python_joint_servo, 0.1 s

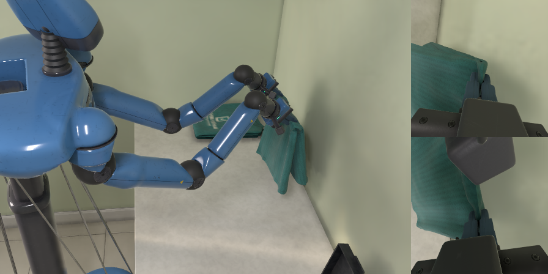R joints -16 53 81 -3 -81 -73, 800 -27 1185, 79 17 -59, 61 -12 78, 8. L joints -9 57 74 -18 -79 92, 839 155 1186, 79 17 -59, 61 -13 78, 7. Torso joints 642. Base. Camera 28 -1157 2049, 30 76 -58, 94 -34 4
right.servo_j([-0.274, 0.932, 1.422, -0.052, -1.413, -1.275])
right.gripper.move(0.008)
left.servo_j([-0.165, 0.993, 1.283, -0.308, -1.377, 1.604])
left.gripper.move(0.007)
torso.move(0.642)
base.move(0.000, 0.000, 0.000)

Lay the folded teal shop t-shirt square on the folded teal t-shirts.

right.servo_j([-0.276, 0.932, 1.419, -0.056, -1.409, -1.274])
right.gripper.move(0.005)
left.servo_j([-0.163, 0.992, 1.283, -0.306, -1.372, 1.604])
left.gripper.move(0.000)
base.move(0.011, 0.051, 0.001)
